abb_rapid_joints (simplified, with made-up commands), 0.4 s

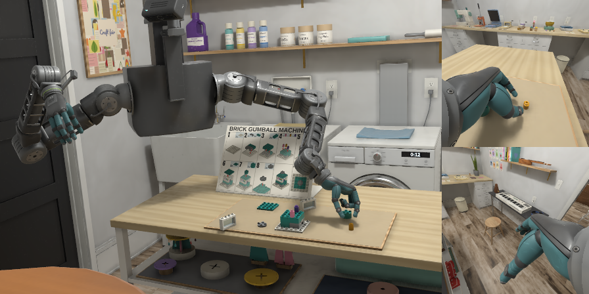R joints -12 60 52 135 83 -94 48, 380 -383 393, 11 41 -91, 97 -26 0, 96, tips 15 -12 123, 21 106 124, 4 106 125, -13 107 122. L joints 54 67 -84 101 17 -65 148, 579 434 54, 53 -15 -84, -25 -97 1, 15, tips 15 -25 125, 15 -68 126, 6 -44 74, -10 -40 66. Torso joints 437. Base. Camera 1935 -416 645, -93 29 -21, 31 95 -7
T_ROB_R: MoveAbsJ [-12.1,60.3,51.6,135.3,82.7,-93.6,48.3], v10, fine, tool0;
T_ROB_R: g_MoveTo 96.0;
T_ROB_R: Set_thumb [14.9,-12.1,123.1];
T_ROB_R: Set_index [21.1,105.7,124.2];
T_ROB_R: Set_middle [4.0,106.3,125.3];
T_ROB_R: Set_ring [-12.5,106.7,121.6];
T_ROB_L: MoveAbsJ [54.2,66.9,-84.4,100.9,17.2,-64.5,147.8], v10, fine, tool0;
T_ROB_L: g_MoveTo 15.3;
T_ROB_L: Set_thumb [14.7,-25.5,124.7];
T_ROB_L: Set_index [15.3,-67.9,125.7];
T_ROB_L: Set_middle [6.4,-43.6,74.0];
T_ROB_L: Set_ring [-9.9,-40.0,66.2];
Set_torso [436.7];
Set_base [0.0,0.0,0.0];

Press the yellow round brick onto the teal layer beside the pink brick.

T_ROB_R: MoveAbsJ [-12.1,60.4,51.6,135.3,82.7,-93.6,48.3], v10, fine, tool0;
T_ROB_L: MoveAbsJ [53.9,64.4,-84.3,97.8,16.7,-64.0,147.7], v40, fine, tool0;
T_ROB_L: g_MoveTo 15.4;
T_ROB_L: Set_thumb [14.8,-25.3,124.7];
T_ROB_L: Set_index [15.0,-68.0,125.9];
T_ROB_L: Set_middle [6.2,-43.6,73.7];
T_ROB_L: Set_ring [-9.8,-40.0,65.5];
